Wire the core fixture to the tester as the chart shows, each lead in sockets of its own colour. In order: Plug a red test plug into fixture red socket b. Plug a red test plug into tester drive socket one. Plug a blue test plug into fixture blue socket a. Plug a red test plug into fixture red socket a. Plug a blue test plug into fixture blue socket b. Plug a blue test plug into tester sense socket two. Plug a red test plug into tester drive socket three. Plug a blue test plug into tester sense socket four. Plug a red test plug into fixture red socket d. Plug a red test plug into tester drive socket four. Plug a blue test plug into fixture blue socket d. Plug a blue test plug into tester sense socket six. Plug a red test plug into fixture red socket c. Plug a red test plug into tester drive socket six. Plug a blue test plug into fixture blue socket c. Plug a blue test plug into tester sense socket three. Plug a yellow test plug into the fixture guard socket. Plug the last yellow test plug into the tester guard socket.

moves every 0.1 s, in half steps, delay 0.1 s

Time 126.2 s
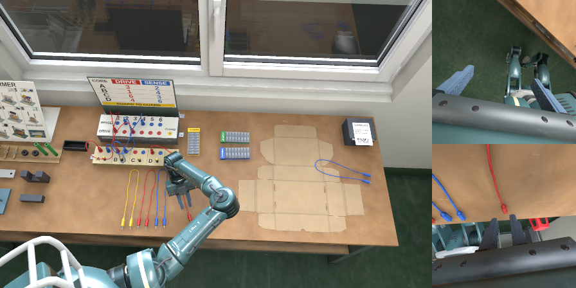C564 R474845348519576438596500529023e509772332 L322771278500600500595500533110e291728210

R500500500500500500500
hold
R501502499
R507512484
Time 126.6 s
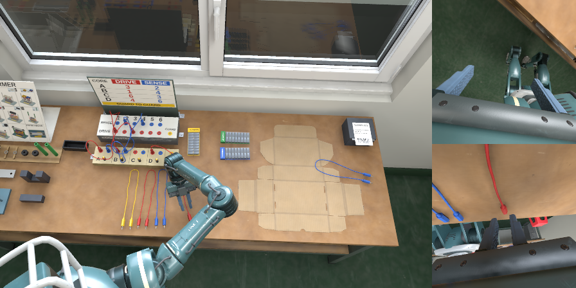C564 R474846348519574436596500529023e508772332 L322771278500600500595500533110e291728210

R512522470
R513528469
R511530474
R507532481
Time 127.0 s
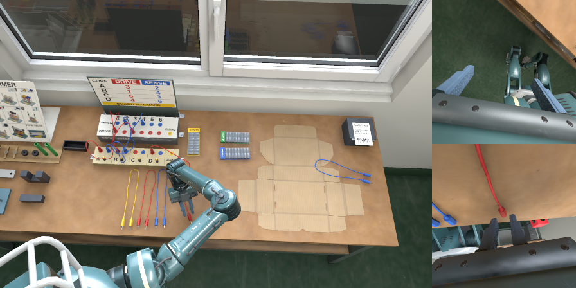C564 R476851342519574436596500529023e511774329 L322771277500600500595500533110e291728210

R504530487
R501520493
hold
hold
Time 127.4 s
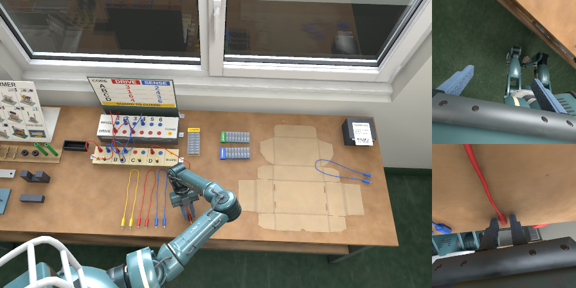C564 R477855340520574436596500529023e511775329 L322771277500600500595500533110e291728210

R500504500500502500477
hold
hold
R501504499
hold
